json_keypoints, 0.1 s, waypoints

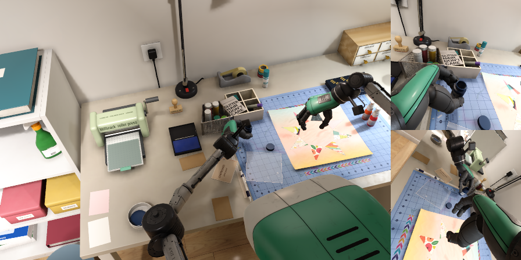R 609 -289 159, -1 0 -100, 33 94 -1, 43, tips 14 18 124, 24 76 125, 6 75 125, -10 40 66, -21 39 59. L 718 -90 68, 18 -72 -67, -97 -22 -2, 23, tips 15 -28 124, 24 -65 126, 6 -66 125, -10 -43 56, -22 -42 50. Camera -58 219 1052, 65 -9 -76, -22 -97 -7
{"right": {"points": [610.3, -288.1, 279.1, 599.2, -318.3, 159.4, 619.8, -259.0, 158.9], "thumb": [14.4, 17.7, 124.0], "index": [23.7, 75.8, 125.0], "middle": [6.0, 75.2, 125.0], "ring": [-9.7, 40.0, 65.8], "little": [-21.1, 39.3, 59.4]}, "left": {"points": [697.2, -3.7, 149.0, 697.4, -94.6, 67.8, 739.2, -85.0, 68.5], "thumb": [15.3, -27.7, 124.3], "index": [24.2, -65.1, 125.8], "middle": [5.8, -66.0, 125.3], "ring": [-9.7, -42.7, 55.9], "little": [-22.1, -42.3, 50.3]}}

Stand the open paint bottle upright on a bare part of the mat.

{"right": {"points": [610.5, -287.4, 279.2, 599.2, -318.0, 159.4, 620.1, -258.0, 159.0], "thumb": [14.6, 17.0, 124.0], "index": [23.7, 76.9, 125.0], "middle": [6.0, 75.2, 125.1], "ring": [-9.8, 39.9, 65.8], "little": [-21.7, 39.4, 58.8]}, "left": {"points": [698.8, -8.7, 122.2, 706.7, -97.9, 41.1, 734.4, -91.5, 41.7], "thumb": [16.4, -45.1, 119.6], "index": [22.8, -57.1, 123.5], "middle": [5.9, -57.7, 122.4], "ring": [-9.8, -42.5, 56.2], "little": [-21.3, -40.9, 51.6]}}
